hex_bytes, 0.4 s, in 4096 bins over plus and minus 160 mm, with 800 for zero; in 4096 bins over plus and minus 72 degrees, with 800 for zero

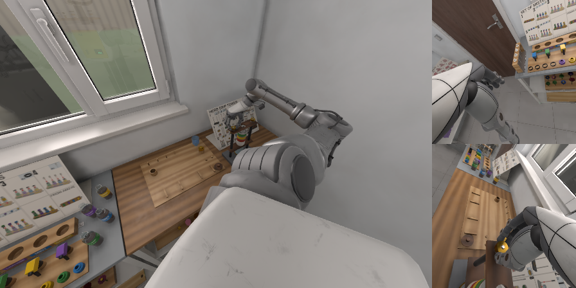R 99 497 649, 0 100 0, -99 0 -11, 19, tips 16 32 134, 26 67 135, 6 67 135, -11 44 68. L -572 402 -388, 0 100 0, 91 0 -41, 104, tips 9 10 133, 25 -112 135, 6 -113 135, -11 -113 131. Base. Head -66 44. Camera 774, 0 70 72, 100 0 0

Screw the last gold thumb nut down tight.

8117FE7F980A7FBB44FA480380F7FC7FF7E78007FE7E57FF80080D7CC7F0803806800800800000800800800800800800800800800800800800800800800800800
